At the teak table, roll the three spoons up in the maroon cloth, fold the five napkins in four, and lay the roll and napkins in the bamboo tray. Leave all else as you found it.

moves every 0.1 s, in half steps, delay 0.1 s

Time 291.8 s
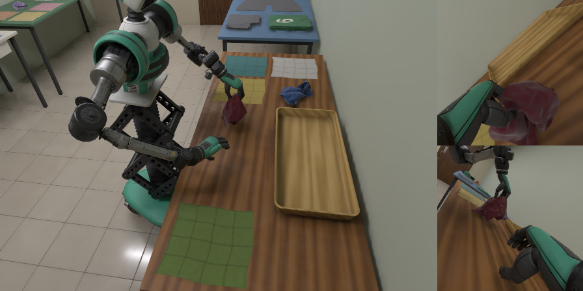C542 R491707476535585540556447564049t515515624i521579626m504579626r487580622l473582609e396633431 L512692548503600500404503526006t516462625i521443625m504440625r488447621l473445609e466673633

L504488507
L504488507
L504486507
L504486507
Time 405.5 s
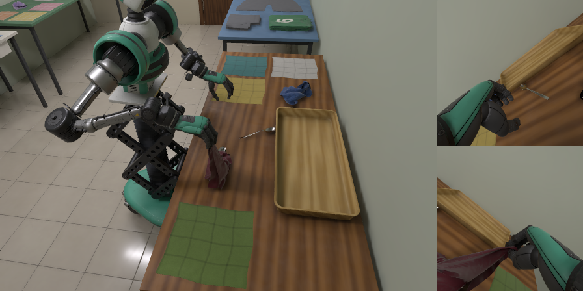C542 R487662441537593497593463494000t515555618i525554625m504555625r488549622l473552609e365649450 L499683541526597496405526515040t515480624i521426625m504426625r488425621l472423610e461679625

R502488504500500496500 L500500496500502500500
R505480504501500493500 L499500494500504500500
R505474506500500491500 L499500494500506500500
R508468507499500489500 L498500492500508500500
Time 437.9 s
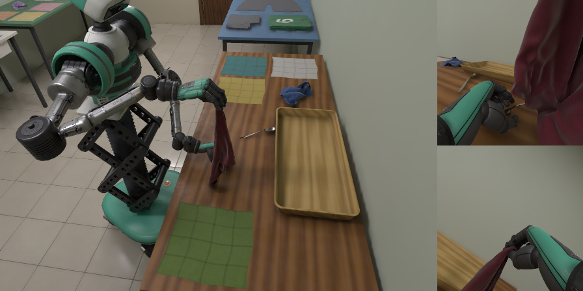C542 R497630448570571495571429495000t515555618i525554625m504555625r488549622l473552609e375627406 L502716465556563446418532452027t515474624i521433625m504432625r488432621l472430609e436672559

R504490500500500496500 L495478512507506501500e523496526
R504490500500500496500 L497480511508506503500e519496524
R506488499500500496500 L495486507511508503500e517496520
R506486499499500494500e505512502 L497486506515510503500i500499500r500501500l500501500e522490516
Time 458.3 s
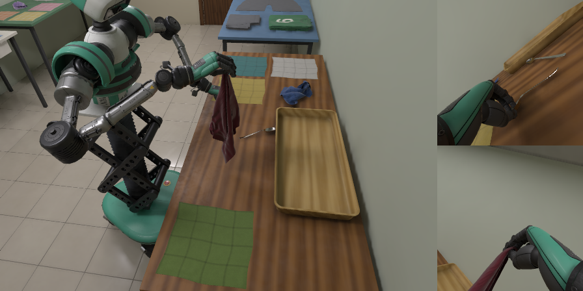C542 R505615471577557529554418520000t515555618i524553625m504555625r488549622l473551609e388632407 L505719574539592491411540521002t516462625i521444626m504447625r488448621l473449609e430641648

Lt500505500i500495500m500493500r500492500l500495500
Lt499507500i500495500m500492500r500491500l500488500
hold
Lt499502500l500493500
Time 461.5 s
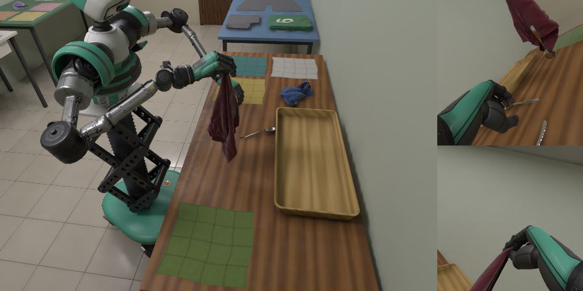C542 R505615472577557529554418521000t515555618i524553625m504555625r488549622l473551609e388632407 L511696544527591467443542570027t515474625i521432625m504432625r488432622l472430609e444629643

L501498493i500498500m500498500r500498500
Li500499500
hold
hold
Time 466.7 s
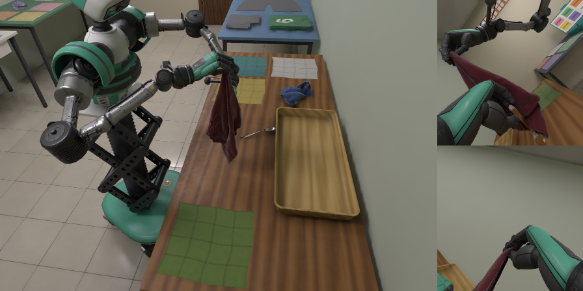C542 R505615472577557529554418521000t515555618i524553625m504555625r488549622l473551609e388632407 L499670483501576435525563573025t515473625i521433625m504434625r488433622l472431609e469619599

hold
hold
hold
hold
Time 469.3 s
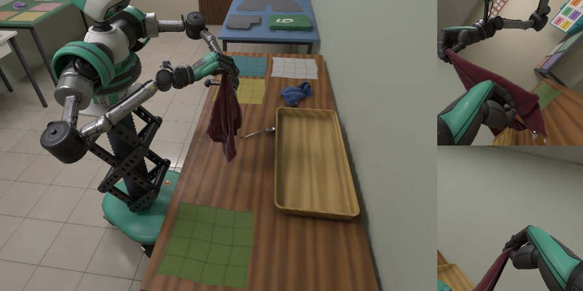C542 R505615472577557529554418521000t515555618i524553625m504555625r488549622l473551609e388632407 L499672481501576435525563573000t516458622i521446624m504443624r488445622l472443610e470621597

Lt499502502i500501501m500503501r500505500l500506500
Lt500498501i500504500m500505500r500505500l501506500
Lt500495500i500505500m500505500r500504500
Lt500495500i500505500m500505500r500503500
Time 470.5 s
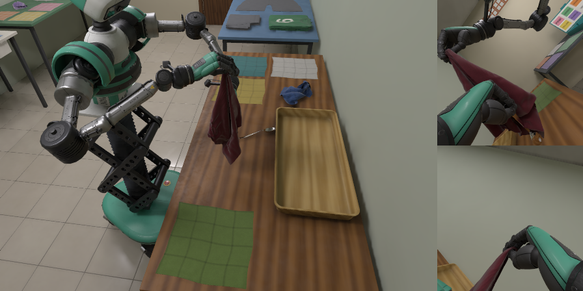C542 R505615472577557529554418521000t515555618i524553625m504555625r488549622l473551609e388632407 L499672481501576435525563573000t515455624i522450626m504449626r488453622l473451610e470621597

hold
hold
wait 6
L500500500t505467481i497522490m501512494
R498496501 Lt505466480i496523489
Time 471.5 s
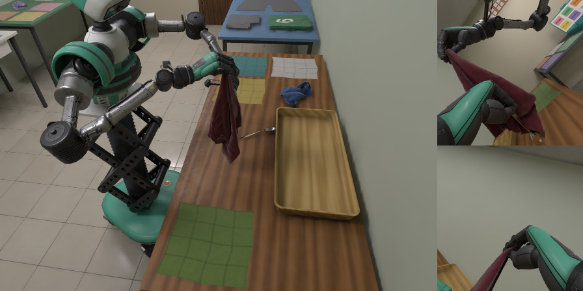C542 R505615472577557529554418521000t515555618i524553625m504555625r488549622l473551609e388632407 L499672481501576435525563573000t515454624i522449626m504449626r488453622l473451610e470621597

R498494501501500497500 L499502498t505465479m501512493
R498492501 L499502498
R500490500501500497500 L499504498m499513493
R500488500501500497500 L501504497
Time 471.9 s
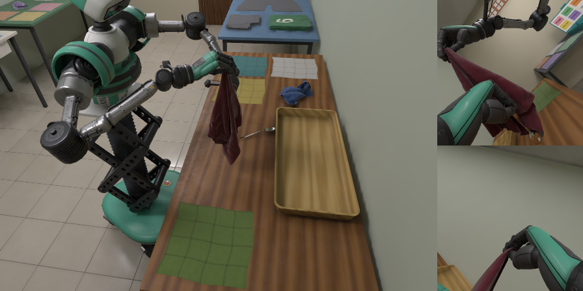C542 R505614472577556529553417520000t515555618i524553625m504555625r488549622l473551609e388632407 L499672481501576435525563573000t516454624i522449626m508448626r488453622l473451610e470621597

R500486500 L501506497
R498486501503500496500 L501506497
R498486501 L499506498
R498486501503500496500 L499506498
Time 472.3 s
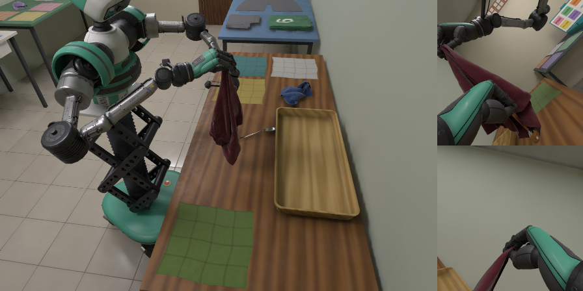C542 R505612472578555530551416520000t515555618i524553625m504555625r488549622l473551609e389632407 L499673480501576435526563573000t515453623i522450626m504448626r488453622l473451610e470622596

R500484500500500496500 L501506497
R499486498 L502506499
R500488500501500497500 L502506499
R498490501
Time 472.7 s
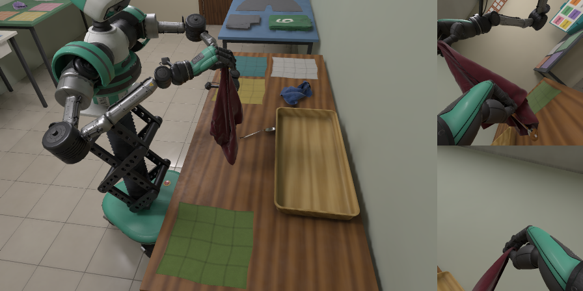C542 R505609472580553530549415519000t515555618i524553625m504555625r488549622l473551609e389633407 L500674480501576435526563573000t514453623i522450626m504448626r488453622l473451610e470623595

R498492501 L499502498
R498494501501500497500 L499502498
hold
hold
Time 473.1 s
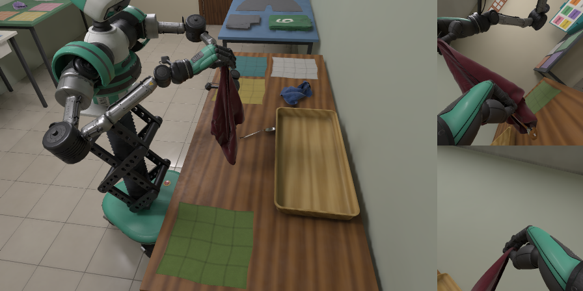C542 R505608472580552530548414518000t515555618i524553625m504555625r488549622l473551609e389633407 L500675479501576434526563573000t514453623i522450626m504448626r488453622l473451610e470623595

hold
hold
hold
hold
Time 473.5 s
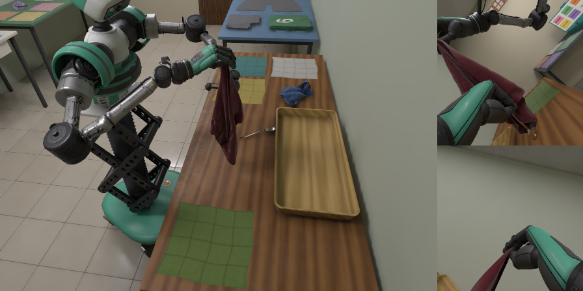C542 R505608472580551530548414518000t515555618i524553625m504555625r488549622l473551609e390634407 L500675479501576434526563573000t514453623i522450626m504448626r488453622l473451610e470623595

hold
hold
hold
hold
hold
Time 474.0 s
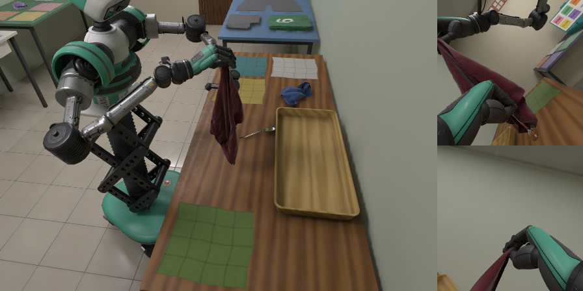C542 R505608472580551530548414518000t515555618i524553625m504555625r488549622l473551609e390634407 L500675479501576435526563573000t514453623i522450626m504448626r488453622l473451610e470623595

Lm501514493
hold
hold
hold
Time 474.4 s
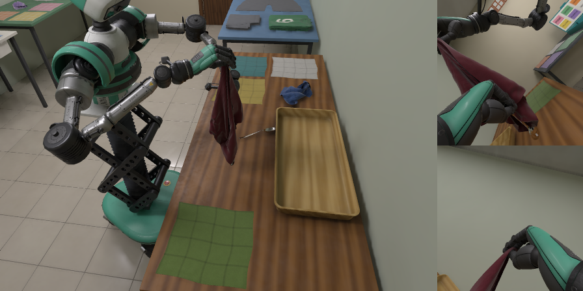C542 R505608472580551530548414518000t515555618i524553625m504555625r488549622l473551609e390634407 L500675479501576435526563573000t515453623i522450626m505448627r488453622l473451610e470623595

hold
hold
hold
hold
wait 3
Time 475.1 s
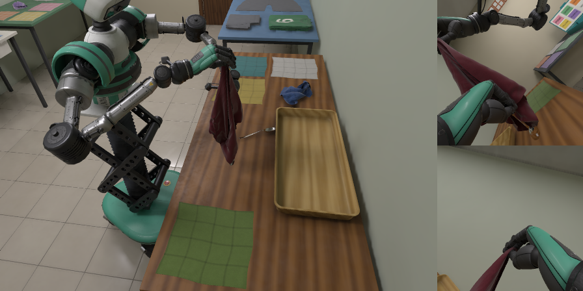C542 R505608472580551530548414518000t515555618i524553625m504555625r488549622l473551609e390633407 L500675479501576435526563573000t515453623i522450626m505448627r488453622l473451610e470623595

hold
hold
hold
hold
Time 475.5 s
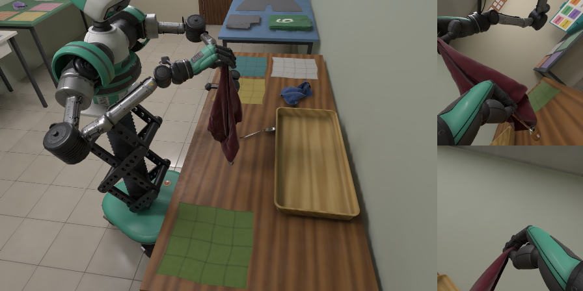C542 R505608472580551530548414518000t515555618i524553625m504555625r488549622l473551609e389633407 L500675479501576435525563573000t515453623i522450626m505448627r488453622l473451610e470623595

hold
hold
hold
hold
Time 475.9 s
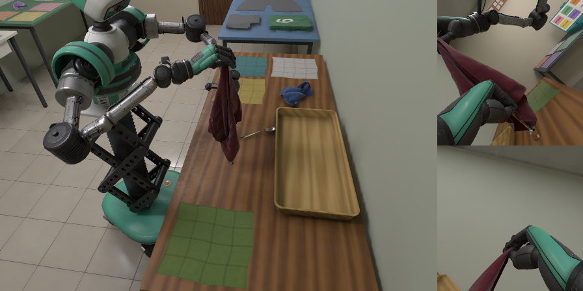C542 R505608472580551530548414518000t515555618i524553625m504555625r488549622l473551609e389633407 L500675479501576435526563573000t515453623i522450626m505448627r488453622l473451610e470623595

hold
hold
hold
hold
hold
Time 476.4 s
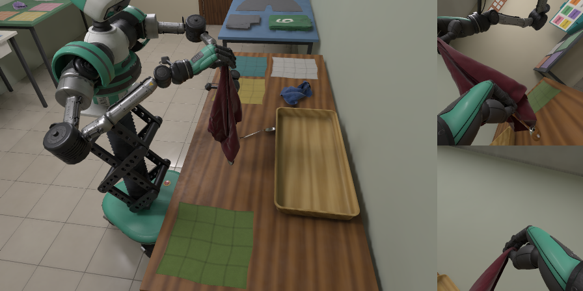C542 R505608472580551530548414518000t515555618i524553625m504555625r488549622l473551609e389633407 L500675479501576435526563573000t515453623i522450626m505448627r488453622l473451610e470623595

hold
R499496498
hold
R500494500 L500500500
R498494501
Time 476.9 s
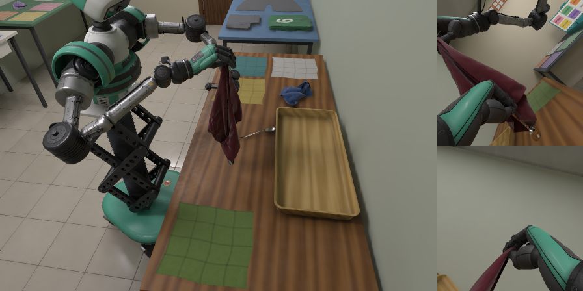C542 R505608471580551530548414518000t515555618i524553625m504555625r488549622l473551609e389633407 L500675479501576435525563573000t515453623i522450626m505448627r488453622l473451610e470623595

R498492501501500497500 L500502500
R498490501
R498488501501498497500 L499504498
R500488500501500497500
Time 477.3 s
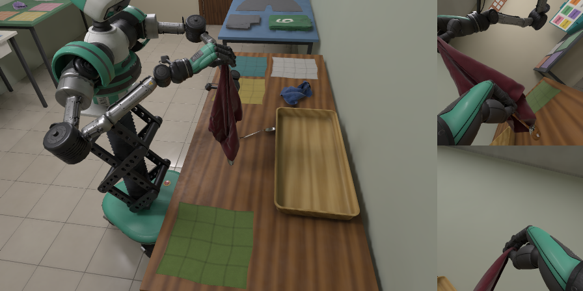C542 R505606472581550531547413518000t515555618i524553625m504555625r488549622l473551609e390633407 L500675479501576435525563573000t515453623i522450626m505448627r488453622l473451610e470623595

R500488500503500496500 L499504498
R498486501
R497486499501500497500 L499504498
R499486498501500497500 L499504498
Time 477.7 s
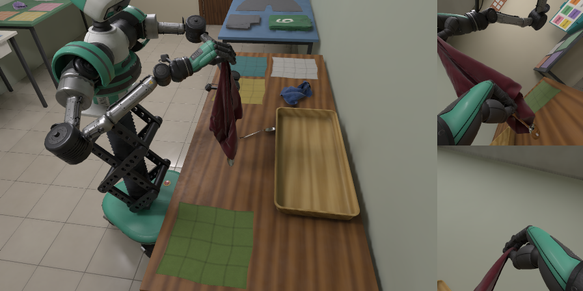C542 R505604472582548531545412517000t515555618i524553625m504555625r488549622l473551609e390634408 L500676479501576435526563573000t515453623i522450626m505448627r488453622l473451610e470624594

R500488500501500497500
R500488500501500497500 L500504500
R498490501501500497500 L500506500
R498492501
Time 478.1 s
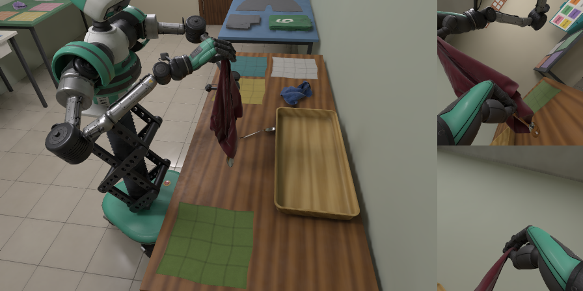C542 R505602472583546532543411517000t515555618i524553625m504555625r488549622l473551609e391634408 L500676479501576434526563573000t515453623i522450626m505448627r488453622l473451610e470624594

L499500498
R500496500 Lt505465480
hold
hold
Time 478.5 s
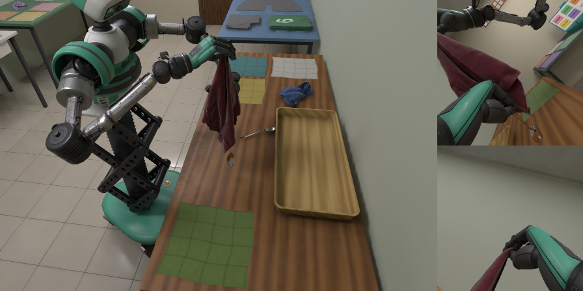C542 R505601472583546532543411516000t515555618i524553625m504555625r488549622l473551609e391634408 L500677479501576435526563573000t515453623i522450626m505448627r488453622l473451610e470625594

hold
Li496523488
hold
hold
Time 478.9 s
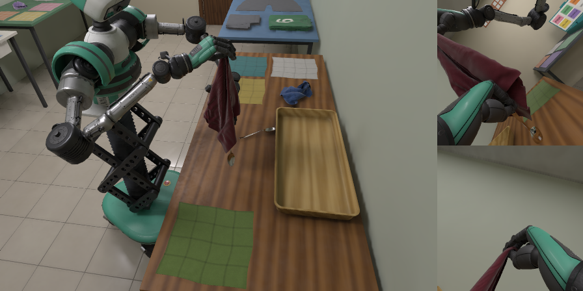C542 R505601472583546532543411516000t515555618i524553625m504555625r488549622l473551609e391634408 L500677479501576435525563573000t515453624i522449626m505447627r488453622l473451610e470624594

hold
hold
hold
hold
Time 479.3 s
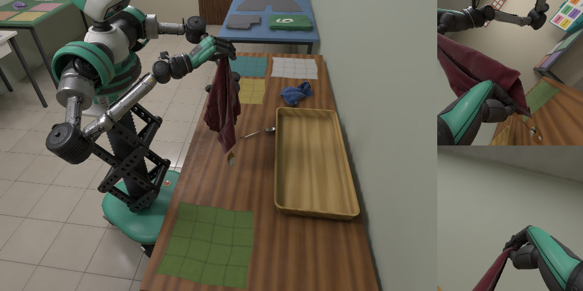C542 R505601472583546532543411516000t515555618i524553625m504555625r488549622l473551609e391634408 L500677479501576435525563573000t515453624i522449626m505447627r488453622l473451610e470624594

hold
hold
hold
hold
R498498501501500497500
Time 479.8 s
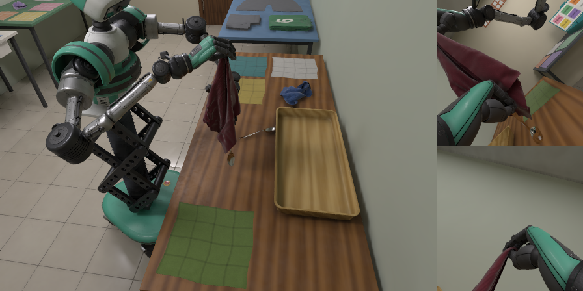C542 R505601472583546532543411516000t515555618i524553625m504555625r488549622l473551609e391634408 L500677479501576435525563573000t515453624i522449626m505447627r488453622l473451610e470624594

hold
R498500501500500500500
hold
hold
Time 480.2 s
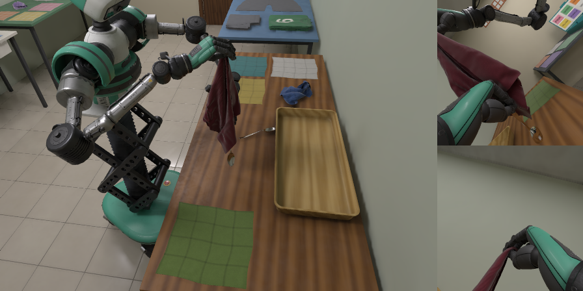C542 R505601472583545532542411516000t515555618i524553625m504555625r488549622l473551609e391634408 L500677479501576435525563573000t515453624i522449626m505447627r488453622l473451610e470624594

R500498500
hold
hold
hold
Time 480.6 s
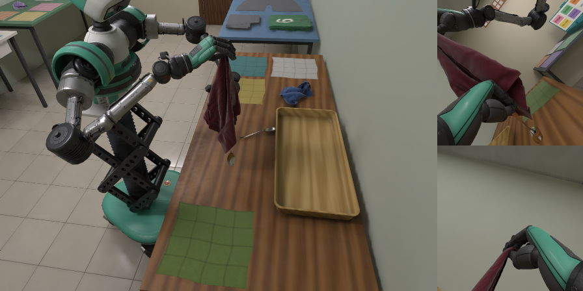C542 R505601472583546532543411516000t515555618i524553625m504555625r488549622l473551609e391634408 L500677479501576435525563573000t515453624i522449626m505447627r488453622l473451610e470624594

hold
L499496503
L499494507498498501500
L500492513498496501500
L499492519498494501500
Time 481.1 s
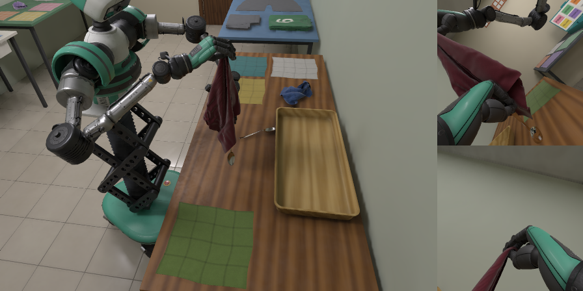C542 R505601472583545532543411516000t515555618i524553625m504555625r488549622l473551609e391634408 L500676479501575434525564573000t515453624i522449626m505447627r488453622l473451610e470624595

L499488523498492501500
L499486528498490501500
L501484531499488503500
L500486534499486503500
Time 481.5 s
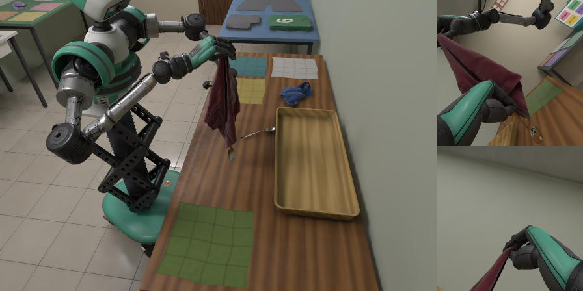C542 R505601472583545532542411516000t515555618i524553625m504555625r488549622l473551609e391634408 L500674484505575434520564574000t515453624i522449626m505447627r488453622l473451610e469624601

L501486536499486503500
L499486537498486501500
L501486536498484501500
L501490536498484501500
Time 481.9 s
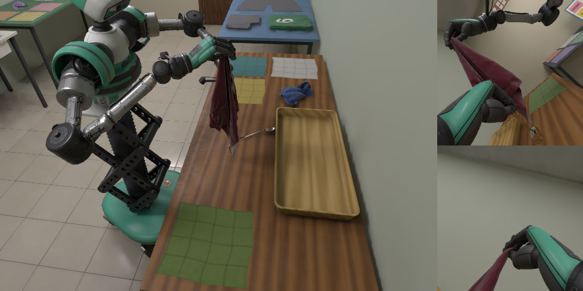C542 R505601472583545532542411516000t515555618i524553625m504555625r488549622l473551609e391634408 L500671491510574434511565575000t515453624i522449626m505447627r488453622l473451610e466623610

L502492535498484501500
L501494533496484502500
L502498530496482502500
L504500529498482501500
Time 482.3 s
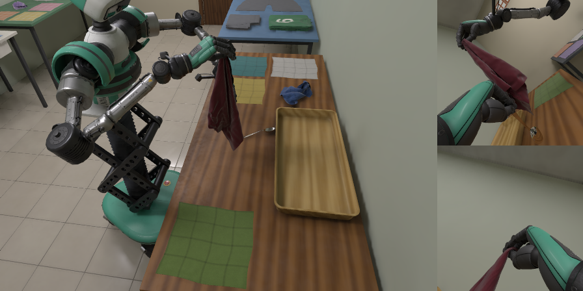C542 R505601472583545532542411516000t515555618i524553625m504555625r488549622l473551609e391634408 L501670498517573434502567575000t515453624i522449626m505447627r488453622l473451610e462625619

L506500529497480499500
L506500529496478497500
L507504530496474497500
L508502532496472497500
